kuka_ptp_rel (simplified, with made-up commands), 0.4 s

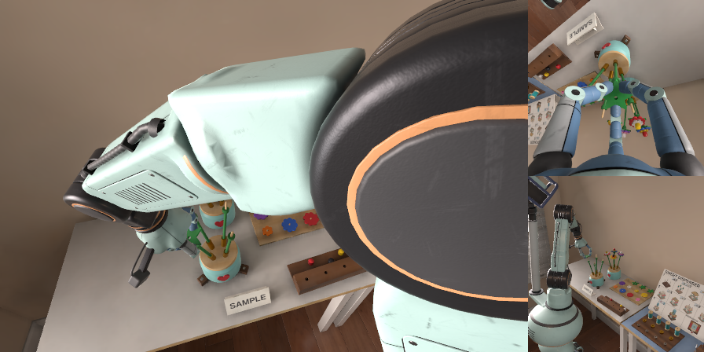R joints -46 13 108 -24 57 28, 352 270 1056, 18 -18 -97, 84 53 6, 22, tips 0 -13 146, 11 6 146, -28 16 146. Torso joints 281. Base. Head -16 46. Camera 50 188 1533, 67 -19 -72, -28 -96 0

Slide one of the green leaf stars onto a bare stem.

PTP_REL {A1 0.65, A2 1.40, A3 1.47, A4 -0.75, A5 -3.17, A6 0.92}
GRIP(7.4)
